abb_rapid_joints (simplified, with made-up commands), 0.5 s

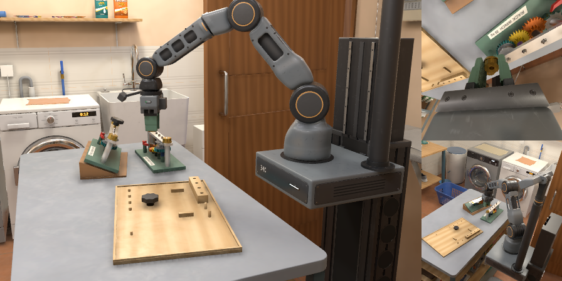R joints 35 31 92 0 57 -10, 462 -286 146, 0 0 -100, -43 -90 0, 26. Torso joints 537. Base. Camera 804 1060 439, -36 -90 -24, -93 38 0
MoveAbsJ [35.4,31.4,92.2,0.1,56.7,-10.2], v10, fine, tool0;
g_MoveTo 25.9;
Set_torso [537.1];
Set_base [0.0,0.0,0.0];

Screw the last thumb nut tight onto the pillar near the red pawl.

MoveAbsJ [47.1,40.8,73.1,0.3,66.2,-33.0], v300, fine, tool0;
g_MoveTo 0.5;
